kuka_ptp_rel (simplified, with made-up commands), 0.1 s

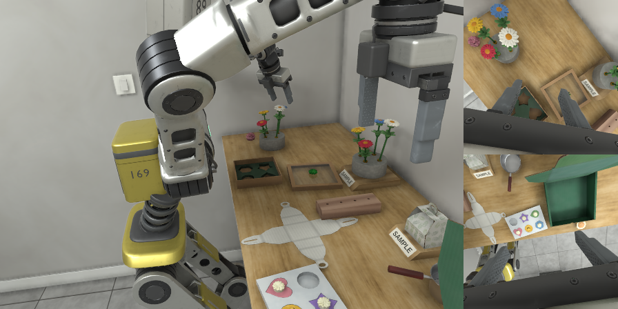R joints 1 141 6 70 139 -111 -9, 323 -461 1243, 0 0 -100, 0 -100 0, 110. L joints 134 63 -106 122 -87 101 90, 395 302 1072, 33 25 -91, 59 -80 -1, 62. Torso joints 349. Base. Camera 80 -827 1418, 9 90 -43, 99 -14 -9

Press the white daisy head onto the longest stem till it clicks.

END
